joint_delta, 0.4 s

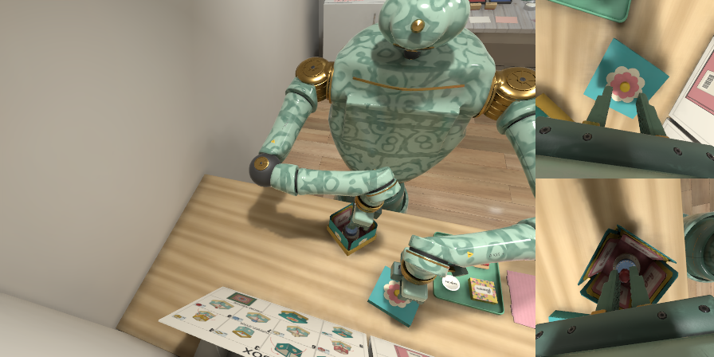R joints 83 17 -88 115 126 -135 56, 368 -60 84, 0 -21 -98, -100 -3 0, 15. L joints 85 24 -83 90 112 -110 13, 519 91 77, 1 0 -100, 100 4 1, 36. Torso joints 282. Base. Camera 804 -59 859, -54 -31 -78, -33 93 -14

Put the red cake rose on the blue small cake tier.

R469500504497474486503496 B500500500
